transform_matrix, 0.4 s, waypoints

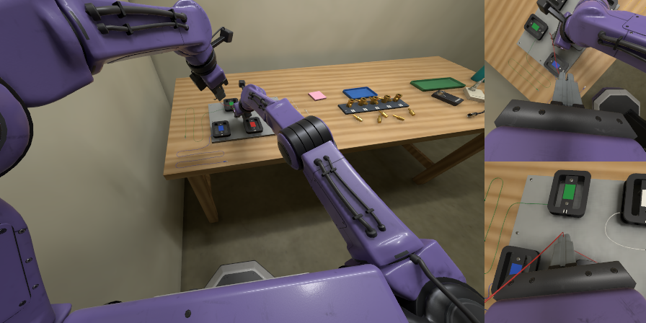R 792 -70 46, 60 24 -77, 37 -93 1, 0. L 616 0 256, 41 -22 -88, -82 -52 -25, 3. Camera 124 -10 537, 61 -8 -79, -12 -99 0
right matrix: 0.709 0.375 0.598 0.792 0.292 -0.927 0.235 -0.070 0.642 0.008 -0.766 0.046; gripper: 0.000
left matrix: 0.404 -0.815 0.414 0.616 -0.823 -0.522 -0.224 0.000 0.399 -0.251 -0.882 0.256; gripper: 0.003

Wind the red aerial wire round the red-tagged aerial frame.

right matrix: 0.780 0.441 0.444 0.757 0.381 -0.897 0.222 -0.066 0.496 -0.004 -0.868 0.046
left matrix: 0.374 -0.853 0.365 0.588 -0.867 -0.461 -0.189 0.001 0.330 -0.246 -0.912 0.258; gripper: 0.000
